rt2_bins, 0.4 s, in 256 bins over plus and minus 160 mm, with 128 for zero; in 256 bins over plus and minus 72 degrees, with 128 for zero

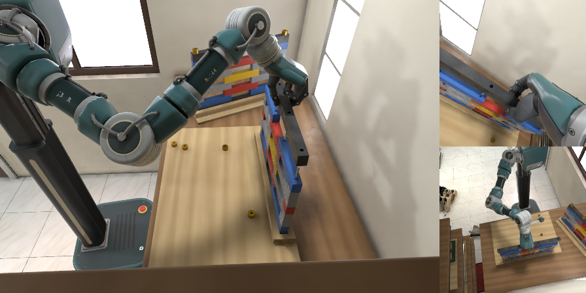R 668 -244 330, 0 0 -100, 99 -14 0, 17, tips 15 29 124, 23 61 125, 6 61 124, -10 42 56, -22 42 51. Base. Camera 417 -797 743, 11 71 -70, 99 -17 -2

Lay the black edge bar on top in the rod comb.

0 130 128 117 129 131 128 249 128 128 128 128 128 128 128 128 128 128 129 128 128 128 128 128 128 128
